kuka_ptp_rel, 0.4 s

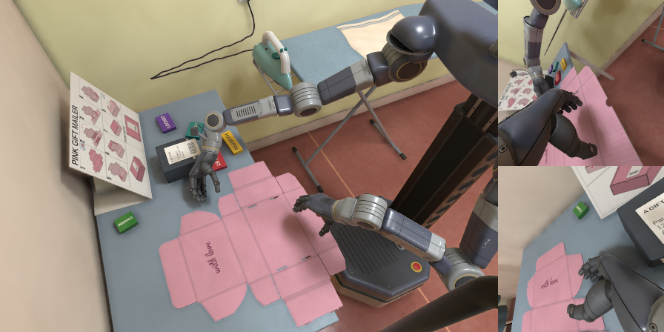R joints 20 65 -22 14 77 -65 20, 720 -197 59, 0 95 -31, 82 -18 -54, 60, tips 15 10 124, 21 84 125, 4 84 125, -12 85 122, -27 87 109. L joints 32 33 -62 104 47 -77 -46, 456 15 58, 31 1 -95, -11 99 -2, 80, tips 15 1 124, 21 -94 126, 4 -94 125, -12 -95 122, -27 -93 108. Torso joints 543. Base. Camera 773 357 954, -20 -55 -81, -92 38 -3

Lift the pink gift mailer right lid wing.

R: PTP_REL {A1 -0.04, A2 0.05, A3 0.02, A4 -0.14, A5 0.02, A6 0.03, A7 -0.07}
R: GRIP(59.5)
L: PTP_REL {A1 2.51, A2 -6.27, A3 -3.21, A4 -3.56, A5 -2.86, A6 4.93, A7 -6.76}
L: GRIP(80.1)
